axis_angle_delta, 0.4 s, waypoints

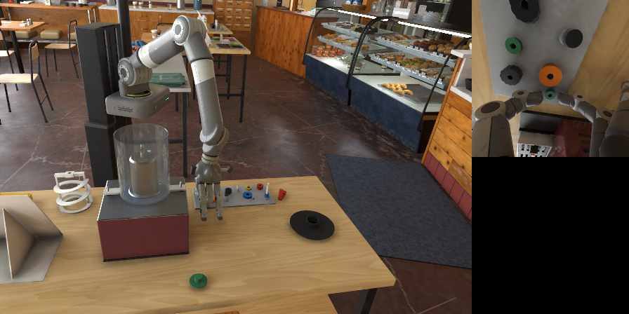R 484 -346 16, -12 -10 -99, 56 -83 1, 24, tips 0 -25 158, 30 125 157, 0 22 160, -30 125 157. Base. Camera 800 -1384 787, -16 87 -47, 97 21 6

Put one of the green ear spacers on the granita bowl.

position: 0.0 0.0 0.0; rotation: -0.44 -0.90 0.09 0.2; gripper: 1.3; thumb: 0.0 0.5 0.0; index: 0.0 0.0 0.0; middle: 0.0 -0.4 0.0; ring: 0.0 0.0 0.0
base: 0.0 0.0 0.0
